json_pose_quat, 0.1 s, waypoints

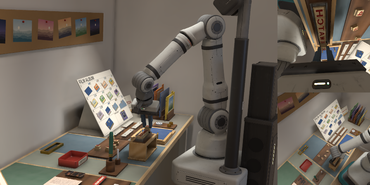R 291 182 116, 10 -43 -90, 98 22 1, 17. Camera -505 1648 581, 49 -85 -19, -86 -51 4
{"arm": {"position": [0.291, 0.182, 0.116], "rotation": [0.178, 0.610, 0.760, -0.139], "gripper": 0.017}}

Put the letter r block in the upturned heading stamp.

{"arm": {"position": [0.290, 0.185, 0.115], "gripper": 0.008}}
